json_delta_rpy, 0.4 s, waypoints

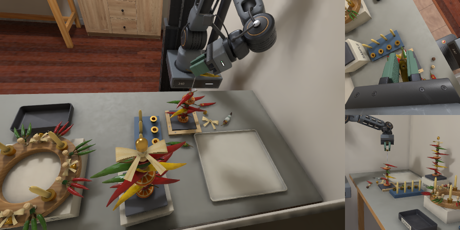R 443 -94 1098, -20 -68 -71, -96 28 0, 18. Base. Camera 854 -262 1392, -59 18 -78, 13 98 13

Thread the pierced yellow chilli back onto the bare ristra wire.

{"arm": {"position": {"x": 1.5, "y": 0.2, "z": -75.9}, "grip": 0.16}}
